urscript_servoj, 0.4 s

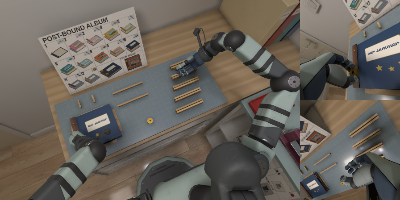R joints 122 52 76 89 69 -44 45, 508 -172 188, -2 96 -28, 16 -28 -95, 17, tips 13 24 104, 17 54 105, 3 54 105, -11 55 102. L joints 158 42 32 140 70 7 24, 404 301 91, -1 0 -100, -82 -57 0, 18, tips 13 -25 104, 20 -55 105, 6 -56 105, -8 -36 47. Torso joints 638. Base. Camera 154 119 952, 33 -15 -93, -40 -92 1
servoj([2.1288, 0.9041, 1.3252, 1.5586, 1.2021, -0.7622, 0.7833]) # right
rq_move(200) # right
set_thumb([0.013, 0.024, 0.104]) # right
set_index([0.017, 0.054, 0.105]) # right
set_middle([0.003, 0.054, 0.105]) # right
set_ring([-0.011, 0.055, 0.102]) # right
servoj([2.7630, 0.7286, 0.5519, 2.4482, 1.2143, 0.1193, 0.4123]) # left
rq_move(198) # left
set_thumb([0.013, -0.025, 0.104]) # left
set_index([0.020, -0.055, 0.105]) # left
set_middle([0.006, -0.056, 0.105]) # left
set_ring([-0.008, -0.036, 0.047]) # left
set_torso([0.638])
set_base([0.000, 0.000, 0.0000])

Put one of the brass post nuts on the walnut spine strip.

servoj([2.1300, 0.9042, 1.3256, 1.5587, 1.2030, -0.7628, 0.7835]) # right
set_index([0.018, 0.055, 0.105]) # right
servoj([2.6856, 0.4403, 0.4897, 2.2962, 1.2443, -0.1393, 0.9291]) # left
rq_move(245) # left
set_thumb([0.015, -0.040, 0.099]) # left
set_index([0.019, -0.048, 0.103]) # left
set_middle([0.005, -0.048, 0.103]) # left
set_ring([-0.008, -0.035, 0.047]) # left
